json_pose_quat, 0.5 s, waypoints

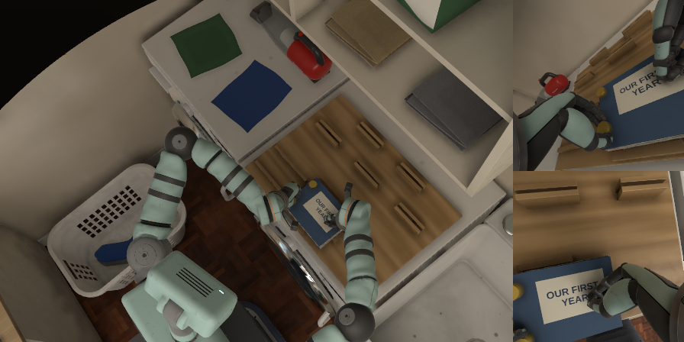R 553 63 911, -41 66 -62, 33 -53 -78, 0, tips 13 32 103, 18 40 105, 4 36 103. L 511 179 912, 0 0 -100, -91 -42 0, 18, tips 13 -22 104, 21 -52 106, 5 -54 105. Base. Camera 277 -300 2485, 12 37 -92, 79 -60 -13
{"right": {"position": [0.553, 0.063, 0.911], "rotation": [0.418, -0.866, -0.248, 0.120], "gripper": 0.000, "thumb": [0.013, 0.032, 0.103], "index": [0.018, 0.040, 0.105], "middle": [0.004, 0.036, 0.103]}, "left": {"position": [0.511, 0.179, 0.912], "rotation": [0.002, -0.844, 0.537, 0.001], "gripper": 0.018, "thumb": [0.013, -0.022, 0.104], "index": [0.021, -0.052, 0.106], "middle": [0.005, -0.054, 0.105]}, "base": [0.000, 0.000, 0.000]}

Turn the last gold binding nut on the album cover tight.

{"right": {"position": [0.553, 0.064, 0.908], "rotation": [0.422, -0.864, -0.248, 0.120], "thumb": [0.012, 0.034, 0.102], "index": [0.018, 0.039, 0.105], "middle": [0.003, 0.041, 0.105]}, "left": {"position": [0.512, 0.179, 0.912], "rotation": [0.002, -0.839, 0.545, 0.001], "gripper": 0.000, "thumb": [0.016, -0.053, 0.091], "index": [0.018, -0.036, 0.099], "middle": [0.004, -0.036, 0.097]}}
